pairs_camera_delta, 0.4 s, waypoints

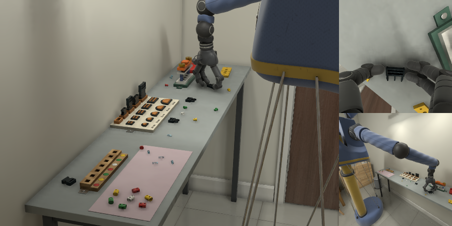R 181 -119 2364, 11 90 42, -58 -28 76, 49, tips 0 -37 159, 15 35 161, -15 35 161. Base. Camera 722, 1 -94 -35

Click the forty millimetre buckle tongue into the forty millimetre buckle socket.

position x=+0 y=+0 z=-1 rotation rx=+0.1 ry=-0.1 rz=+0.1 grip=-10 thumb thumb_x=+0 thumb_y=+5 thumb_z=-1 index index_x=+0 index_y=-5 index_z=-1 middle middle_x=+0 middle_y=-5 middle_z=-1 | base forward=+0 left=+0 turn_left=+0.0
